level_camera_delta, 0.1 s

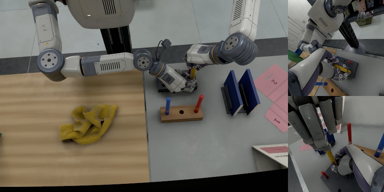R 153 811 482, 69 65 34, 44 0 -90, 9, tips 15 33 124, 24 55 126, 6 58 125, -10 43 55, -22 42 51. L 157 715 485, -3 100 3, 81 4 -59, 5, tips 15 -37 124, 24 -56 125, 6 -58 125, -11 -43 56, -22 -42 51. Base. Camera 868, -4 89 46, 100 4 0

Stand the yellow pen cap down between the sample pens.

R501500500500500500498t500499500i500501500m500501500r500500500l500500500 L501500501501487501495t501485495i498507498m500508496r500501500l500500500 B500500500
